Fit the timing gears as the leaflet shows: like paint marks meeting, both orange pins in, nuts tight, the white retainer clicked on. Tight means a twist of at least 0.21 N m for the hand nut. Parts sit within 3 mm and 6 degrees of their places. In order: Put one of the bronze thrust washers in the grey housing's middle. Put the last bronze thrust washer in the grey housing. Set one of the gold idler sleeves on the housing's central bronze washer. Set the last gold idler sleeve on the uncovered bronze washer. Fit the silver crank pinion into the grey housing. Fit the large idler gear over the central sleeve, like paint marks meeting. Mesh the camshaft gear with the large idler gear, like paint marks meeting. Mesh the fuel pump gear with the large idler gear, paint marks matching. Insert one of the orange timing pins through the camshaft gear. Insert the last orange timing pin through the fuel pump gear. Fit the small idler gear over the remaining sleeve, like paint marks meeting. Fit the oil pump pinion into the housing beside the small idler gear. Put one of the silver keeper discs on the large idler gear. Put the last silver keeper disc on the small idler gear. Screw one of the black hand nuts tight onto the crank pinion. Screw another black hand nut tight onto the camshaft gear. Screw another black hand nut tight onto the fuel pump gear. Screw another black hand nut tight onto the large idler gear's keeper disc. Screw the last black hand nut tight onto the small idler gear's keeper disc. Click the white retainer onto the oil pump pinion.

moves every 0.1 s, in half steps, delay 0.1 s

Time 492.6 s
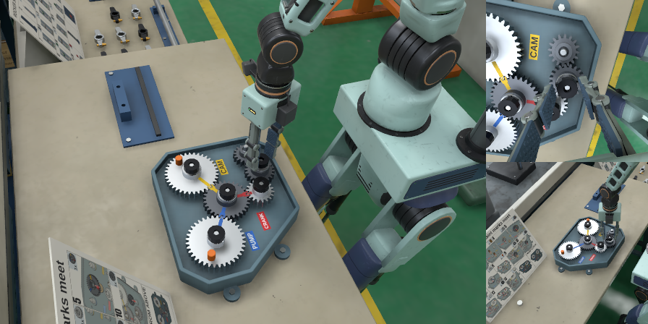C549 R524679410499600500572500570039e570535417

hold
hold
hold
hold
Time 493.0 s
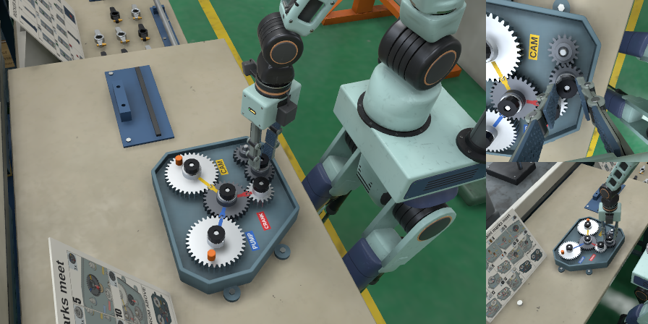C549 R524679410499600500572500570031e570535417

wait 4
R500500500500500500514
R500500500500500500509
hold
hold
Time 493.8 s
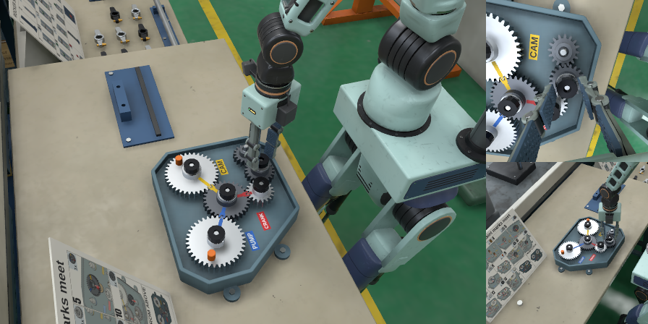C549 R524679410499600500572500570040e570535417

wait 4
R500500500500500500478
hold
hold
hold
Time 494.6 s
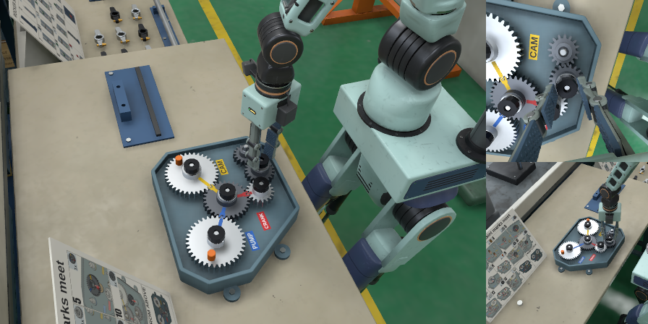C549 R524679410499600500572500570032e570535417

hold
hold
hold
hold
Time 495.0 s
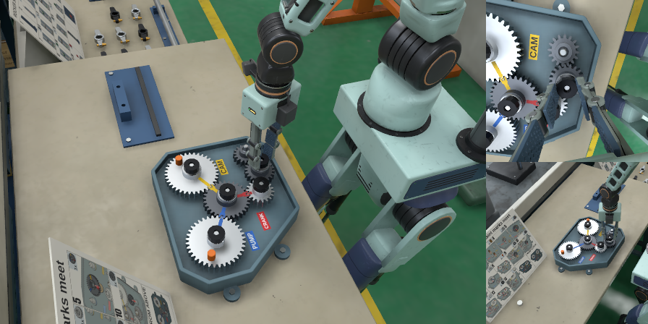C549 R524679410499600500572500570031e570535417

hold
hold
hold
R499500498500500500515
R499500498500500500509
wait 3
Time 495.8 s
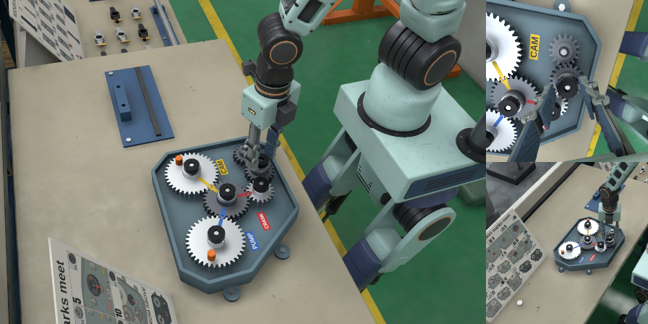C549 R524679410499600500572500570040e570535417

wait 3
R501500502500500500478
hold
R500500500
hold
